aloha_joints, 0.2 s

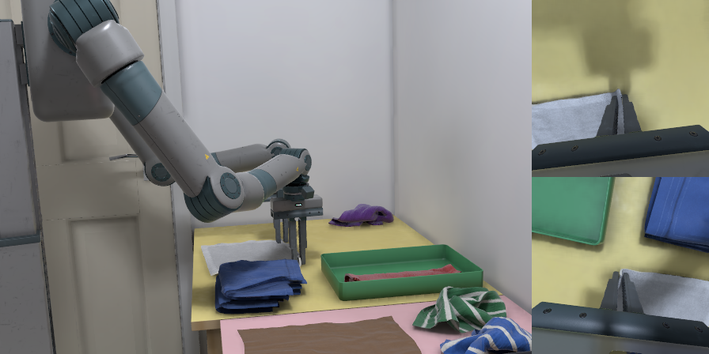R joints 29 9 -43 82 25 -98 -40, 564 -75 775, 0 0 -100, -99 16 0, 9. L joints 26 5 -25 79 15 -100 -75, 597 139 775, 0 0 -100, 99 -16 -1, 11. Torso joints 866. Base. Camera 6 -1509 1267, 31 93 -17, 94 -32 -5
[0.450, 0.094, -0.440, 1.370, 0.268, -1.746, -1.316, 0.08, 0.500, 0.156, -0.750, 1.436, 0.442, -1.708, -0.703, 0.07, 0.866, 0.000, 0.000, 0.000]

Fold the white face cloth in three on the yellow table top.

[0.441, 0.097, -0.440, 1.380, 0.267, -1.746, -1.314, 0.06, 0.491, 0.159, -0.752, 1.444, 0.439, -1.707, -0.699, 0.06, 0.866, 0.000, 0.000, 0.000]
